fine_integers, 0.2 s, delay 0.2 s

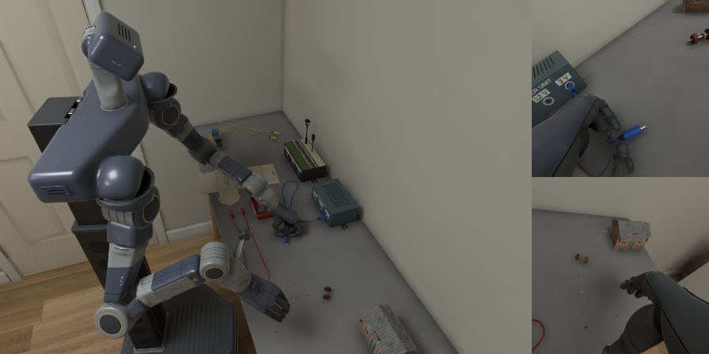R 378 -283 124, 3 27 -96, 90 -42 -9, 96, tips 15 -12 123, 21 106 124, 4 106 125, -13 107 122, -28 104 102. L 476 29 -4, -3 -25 -97, -100 8 1, 10, tips 17 -29 106, 18 -65 108, 7 -43 74, -10 -40 66, -21 -39 59. Base. Camera 355 -824 1020, 4 76 -65, 100 -7 -1
37824,-28340,12448,-24624,-15539,-2550,9600,1499,-1205,12306,2110,10567,12423,397,10635,12532,-1253,10671,12162,-2814,10438,10221,47635,2918,-445,19939,-21578,2521,953,1750,-2949,10614,1751,-6479,10760,653,-4327,7435,-975,-4018,6600,-2148,-3889,5933,0,0,0

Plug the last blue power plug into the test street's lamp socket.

37790,-28319,12463,-24620,-15537,-2562,9600,1492,-1200,12307,2113,10562,12425,393,10631,12533,-1256,10666,12164,-2815,10434,10224,47577,2959,-885,19949,-21579,2519,660,1768,-3207,10503,1807,-6076,10575,653,-4327,7236,-975,-4018,6400,-2089,-3889,5785,-3,0,0
